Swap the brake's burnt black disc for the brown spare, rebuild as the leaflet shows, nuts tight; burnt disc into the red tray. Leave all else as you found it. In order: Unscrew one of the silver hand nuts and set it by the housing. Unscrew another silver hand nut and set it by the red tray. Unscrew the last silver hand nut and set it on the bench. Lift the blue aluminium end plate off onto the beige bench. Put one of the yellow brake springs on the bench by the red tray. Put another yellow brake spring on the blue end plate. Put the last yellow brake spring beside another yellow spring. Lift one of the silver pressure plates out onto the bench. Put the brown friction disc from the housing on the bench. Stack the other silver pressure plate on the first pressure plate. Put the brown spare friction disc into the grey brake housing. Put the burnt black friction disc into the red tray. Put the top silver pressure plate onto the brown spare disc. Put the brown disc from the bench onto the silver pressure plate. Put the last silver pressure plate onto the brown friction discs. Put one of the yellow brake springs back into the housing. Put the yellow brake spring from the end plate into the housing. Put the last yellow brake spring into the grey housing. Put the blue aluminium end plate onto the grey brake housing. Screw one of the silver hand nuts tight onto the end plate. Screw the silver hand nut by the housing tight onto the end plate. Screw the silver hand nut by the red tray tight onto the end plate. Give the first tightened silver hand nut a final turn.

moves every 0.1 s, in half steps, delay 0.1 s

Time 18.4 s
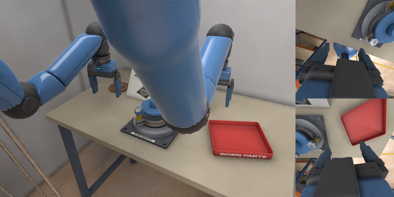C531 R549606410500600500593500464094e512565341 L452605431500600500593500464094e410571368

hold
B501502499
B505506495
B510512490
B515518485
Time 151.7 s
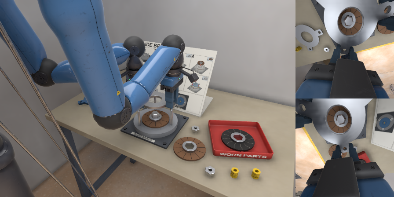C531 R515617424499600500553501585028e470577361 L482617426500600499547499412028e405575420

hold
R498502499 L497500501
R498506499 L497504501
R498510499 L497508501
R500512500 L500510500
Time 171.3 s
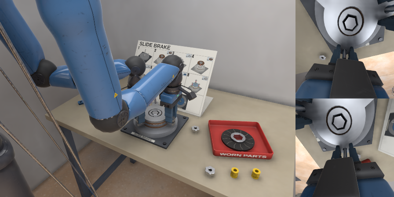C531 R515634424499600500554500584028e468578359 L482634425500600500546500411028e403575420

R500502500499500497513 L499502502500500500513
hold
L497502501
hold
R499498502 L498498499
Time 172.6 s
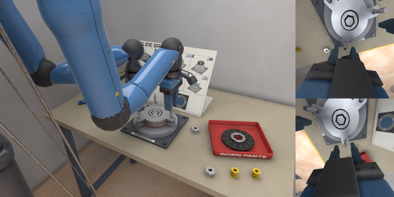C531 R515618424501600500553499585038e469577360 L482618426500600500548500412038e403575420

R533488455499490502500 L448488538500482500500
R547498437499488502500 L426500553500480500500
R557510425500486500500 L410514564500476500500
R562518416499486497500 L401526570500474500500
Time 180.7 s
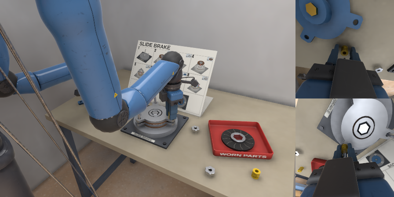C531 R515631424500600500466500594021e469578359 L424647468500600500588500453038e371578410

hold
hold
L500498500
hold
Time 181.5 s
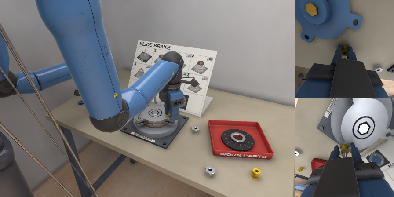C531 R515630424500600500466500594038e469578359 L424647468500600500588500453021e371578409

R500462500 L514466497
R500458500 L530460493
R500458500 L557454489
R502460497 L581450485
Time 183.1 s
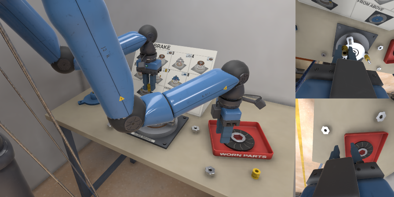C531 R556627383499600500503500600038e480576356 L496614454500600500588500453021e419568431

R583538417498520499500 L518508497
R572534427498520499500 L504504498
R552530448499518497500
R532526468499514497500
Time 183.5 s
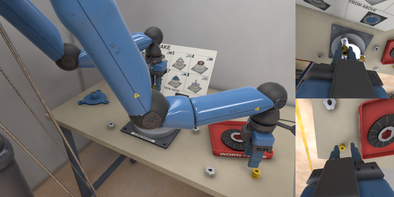C531 R573635366499600500518500598038e493573354 L500616453500600500588500453021e423566431

R516516486 L499500502
R505506496
hold
hold
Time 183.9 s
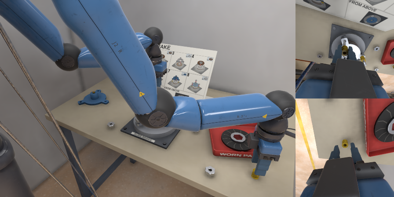C531 R576638363500600500523500597038e497571353 L500616453500600500588500453021e423566431

hold
R500500500 L498502499
L498506499
L498510499
L498514499
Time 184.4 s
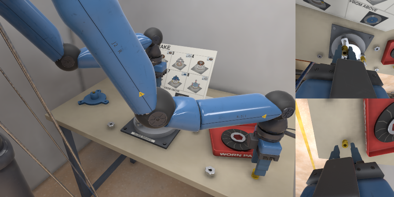C531 R576638363500600500523500597038e497571353 L500617453500600500588500453021e423566431

L498522499
R500502500 L500530500
R502510501 L500538500
R502520501 L500540500
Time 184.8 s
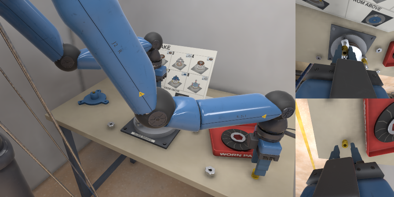C531 R576639363500600500523500597038e497571353 L499622453500600500588500453021e423566431

R500530500 L500534500
R500536500 L500524500
R500528500 L500514500
R497516501 L500508500
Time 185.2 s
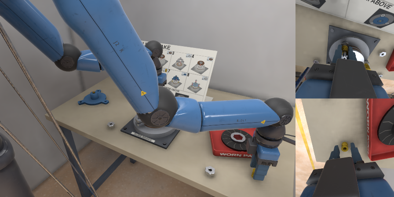C531 R576645363500600500522500597038e498571354 L499630453500600500588500453021e423566431

R498508499
R500502500
hold
hold
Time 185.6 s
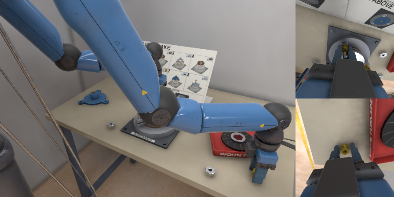C531 R576647363500600500523500597038e499570354 L500631453500600500588500453021e423566431

R500500500500500500462 L500500500500500500517
hold
hold
hold
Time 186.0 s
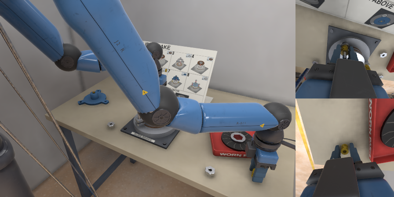C531 R576647363500600500523500597025e499570354 L500631453500600500588500453035e423566431

hold
hold
R498496499 L500496500
R498488499 L500486500
R497480501 L498472499500500500520
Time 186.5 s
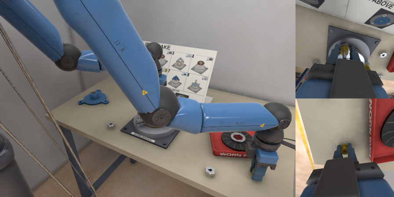C531 R576647363500600500522500597021e499570354 L500631453500600500588500453038e423566431

R485472509500496500500 L498462499
R471464520500492500500 L498458499
R447460535500490500500 L500456500
R424458549500488500500 L497458501
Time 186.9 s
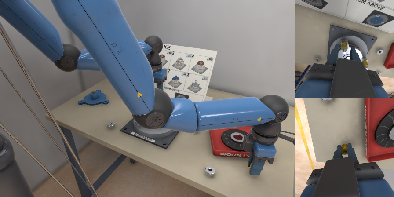C531 R573641365501600500520500598021e494572354 L500623453500600500588499453038e422566431

R405458561501486503500 L486468508
R396458567501484503500 L472478515
R395460569500484500500 L448488526
R395460569502486501500 L426498539
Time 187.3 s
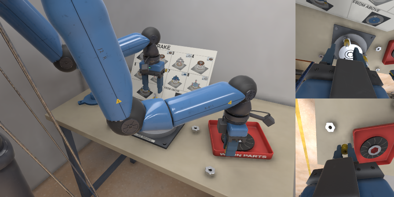C531 R554632378501600500509500600021e477577354 L497616455501600500588499453058e420567431

R394460570501486503500 L412506546
R394462570501484503500 L403512550
R395466569501484503500 L400518550
R395468569501486503500 L400522550
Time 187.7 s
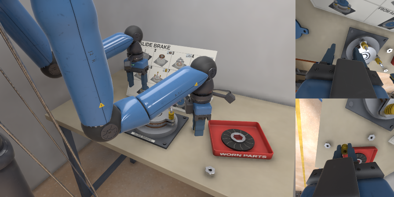C531 R531623393501600500498500600021e464578351 L478617464501600500588499453058e407573431

R395470569502486501500 L401526551
R395474569502484501500 L401528551
R397478570501484503500 L401528551
R395484569501484503500 L401530551
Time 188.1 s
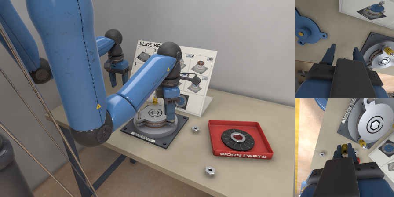C531 R508616408501600500486500599021e460578347 L456622476501600499588499453058e393577429

R403492564501486503500 L401530551
R414500557501488503500 L401530551
R437506543501488503500 L408528548
R461510528502490501500 L420524541
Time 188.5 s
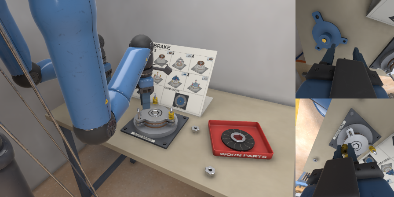C531 R487614422501600500475500597021e462578350 L434629487501600499588499453058e384578425

R483510513 L443520530
R495506504 L464518520
L483512508
L496506502
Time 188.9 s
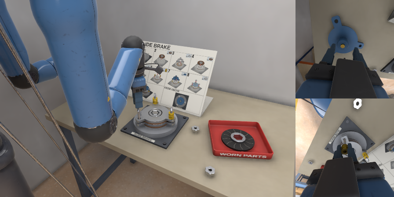C531 R482616425500600500471500596021e462578351 L421633494501600499588499453058e382578424

R500500500
hold
hold
R500502500
R500506500
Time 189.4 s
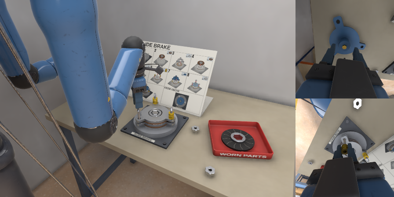C531 R482616425500600500471500596021e462578351 L420634494500600500588499453058e382578424

R501510498
R501514498 L500500500
R500522500 L499508502
R500532500 L499516502
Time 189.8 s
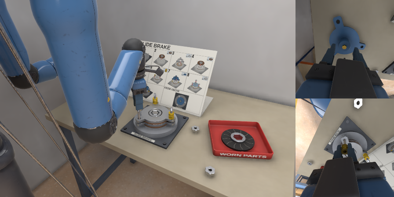C531 R482619425500600500471500596021e462578350 L420634494500600500588500453058e382578424

R500538500 L500526500
R500540500 L500532500
R500534500 L500532500
R500526500 L500526500
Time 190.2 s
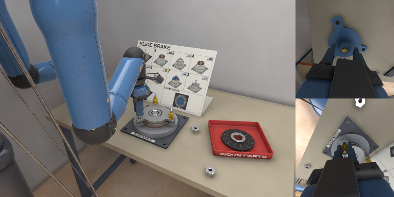C531 R482627425500600500471500596021e461578349 L420640495500600500588500453058e382578424

R500516500 L500518500
R500508500 L500510500
hold
hold
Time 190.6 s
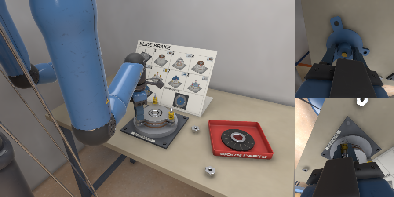C531 R482631426500600500471500596021e461578348 L420644495500600500588500453058e382578425

hold
R500500500500500500518 L500500500500500500460
L500500500500500500460
L500500500500500500460
hold
L500500500500500500460
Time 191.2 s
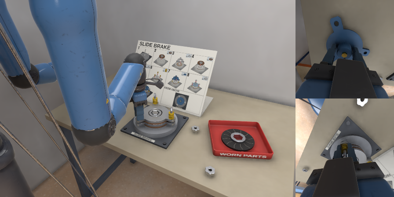C531 R482631426500600500471500596021e461578348 L420644495500600500588500453048e382578425

L500498500500500500490
R500492500 L500494500500500500490
R498478499 L500486500500500500490
R498466499500500500507 L508474495
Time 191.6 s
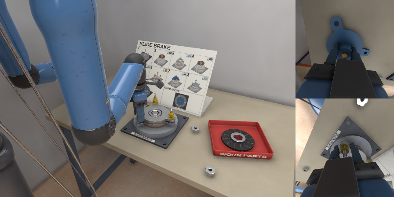C531 R482630426500600500471500596039e461579348 L420644495500600500588500453043e382578425

R499458497 L517466487
R501456498 L534458472
R501458498 L554454456
R507464493 L570452445
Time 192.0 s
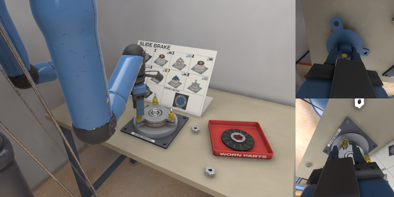C531 R482622426500600501471500596046e461578349 L424638492500600500588500453043e382578424

R516472482500504500500 L581452440
R533482466500510500500 L588450435
R552494448498512499500 L588450432
R569504432500514500500 L588450432
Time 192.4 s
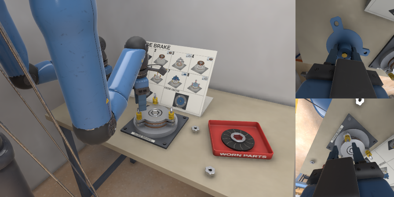C531 R486616422500600501475499597046e461578348 L441628479500600500588500453043e384578423

R581514421500514500500 L589450433
R586524417498514499500 L589454433
R585530414498514499500 L587458434
R585536414498514499500 L587462434
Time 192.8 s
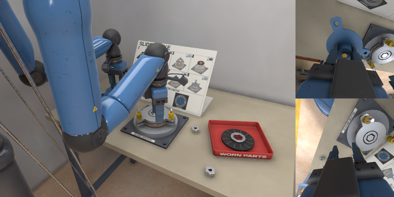C531 R503618405500600500485500599046e457578343 L460618464500600500588500453043e392577426

R587540415498514499500 L588466435
R587542415499516497500 L589474433
R587542415499516497500 L589484433
R583540417499514497500 L585492436
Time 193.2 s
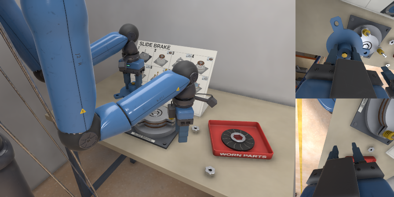C531 R519626389499600500495499600046e455578345 L477612451500600500588500453043e406574426

R577538426499512497500 L577498442
R562534440498512499500 L560502453
R543528458497510498500 L542508467
R524520477497508498500 L522508483
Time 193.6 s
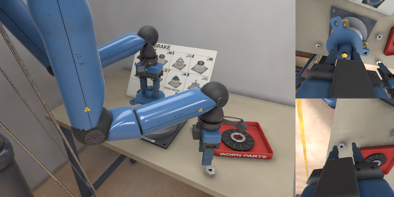C531 R538635371499600501506499600046e461578349 L496612437500600500588500453043e418569424

R507510493 L508504495
L500500500
R498500499
hold
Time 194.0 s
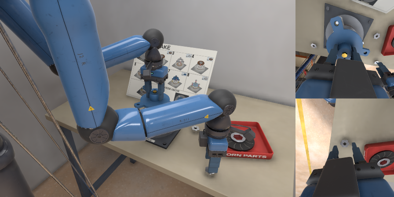C531 R541638368500600500510500599046e463578350 L499613434500600500588500453043e421568424

hold
R500500500
hold
hold
